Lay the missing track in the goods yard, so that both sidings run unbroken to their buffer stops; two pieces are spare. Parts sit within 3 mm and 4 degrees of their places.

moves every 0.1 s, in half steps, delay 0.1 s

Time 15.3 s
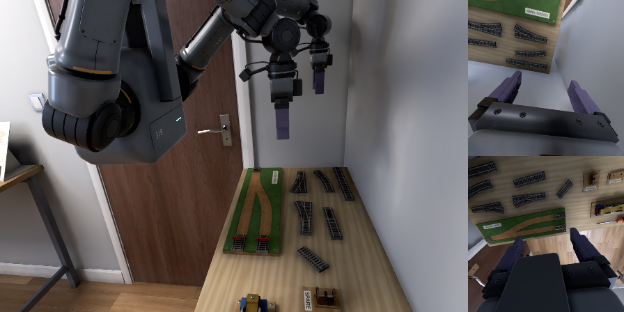C522 R525555415500600500482500402094e467450369 L573549508500600500518500598094e510471467

hold
B496497496
B485491486
B471484474
B460478464
B455475460
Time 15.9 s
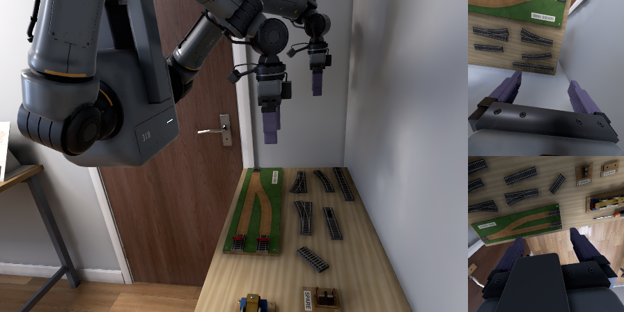C522 R515555406500600500476500403094e458450365 L568549497500600500523500597094e504471462

B457475462
B465480468
B478487479
B492495490
B499497491
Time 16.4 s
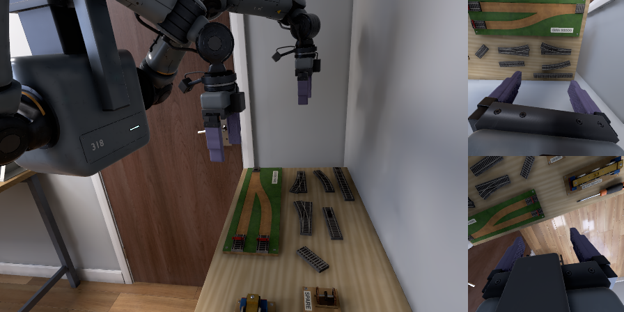C522 R490555390500600500465500406094e426450355 L553550473500600500535500594094e484471445

B500493479
B499486463
B497480449
B496477440
B494474433
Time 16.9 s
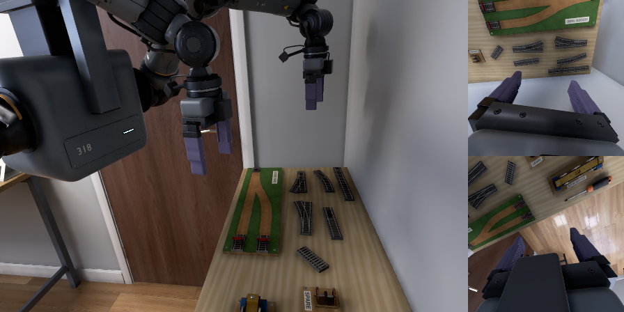C522 R482555373500600500454500411094e416450348 L555549448500600500546500589094e483471431

B494473429
B494473429
B495475433
B496477440
B497481449
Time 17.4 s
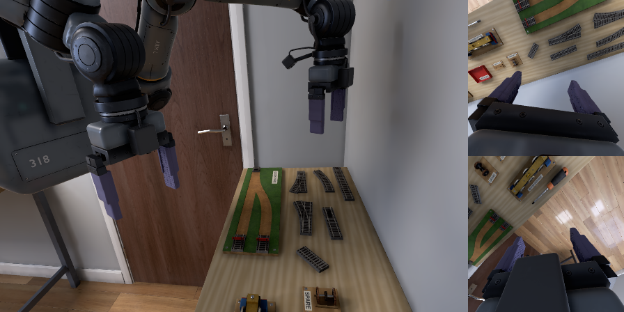C522 R457555342500600500432500426094e386450335 L547549395500600500568500574094e473471397

B497485461
B498491475
hold
hold
hold
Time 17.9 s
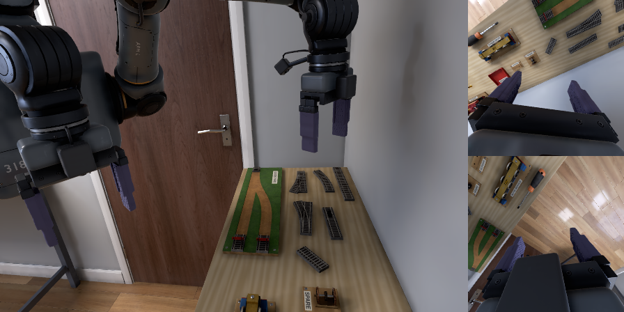C522 R445555332500600500425500434094e371450332 L540549375500600500575500566094e465471382

hold
hold
L500520514500480500460e498496502
L500542530500460500460
L500562544500444500460
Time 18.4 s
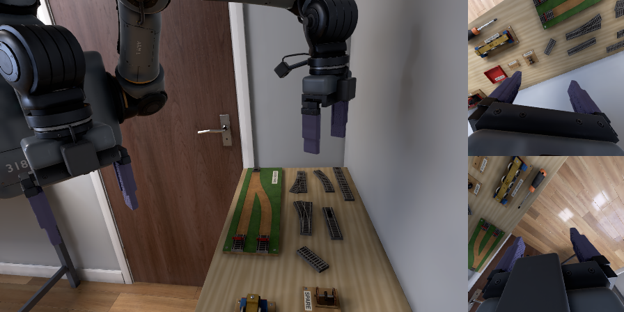C522 R445555332500600500425500434094e371450332 L540552378500600500567500574094e465471383

L501574552500432500500
L500578557500426500465e518514497
L500580559500424500500e525514503
L502580556500426500500e531518502
L502580556502426500500e537522505
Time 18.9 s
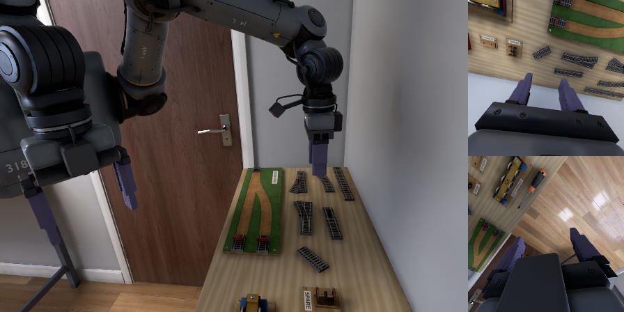C522 R445555332500600500425500434094e371450332 L540573393500600500508501600050e469474382

L502582556502426500500e540522509
L500584557500426500500
L500584557500426500500
L502586554500426498500
L502588554500426498500e556534524
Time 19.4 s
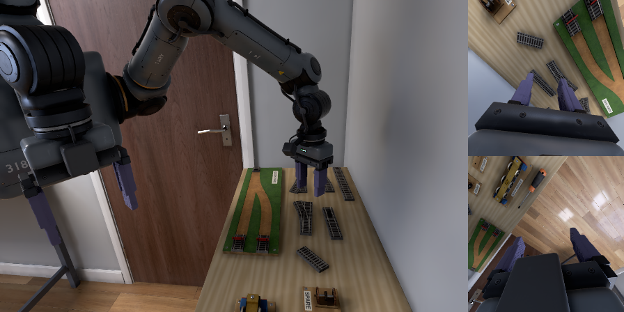C522 R445555332500600500425500434094e371450332 L541596408499600500440500580049e482482385

L502588554500430500500e559536532
L503582548500436500500e555540531
L500576540500446500500
L500562528500464500500
L500544516502480498500e518536501
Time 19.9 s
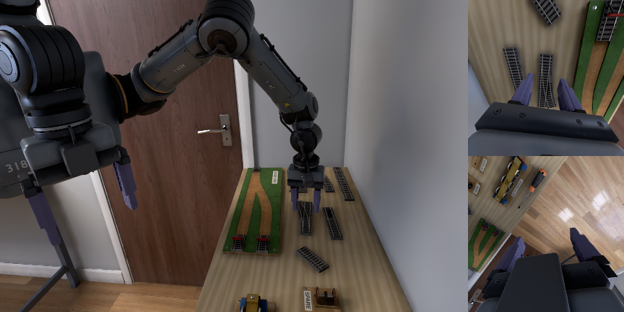C522 R445555332500600500425500434094e371450332 L541619421499600500406499533049e497493392

L501522506502490498500e505522493
hold
hold
hold
hold
L500522500
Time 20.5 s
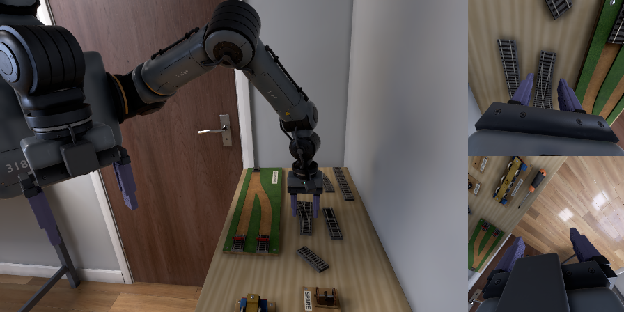C522 R445555332500600500425500434094e371450332 L541623422500600500404500527049e499497392

L502542500498500500500e514542496
L500538500e509542491
L500518500e503528492
L502506500
hold
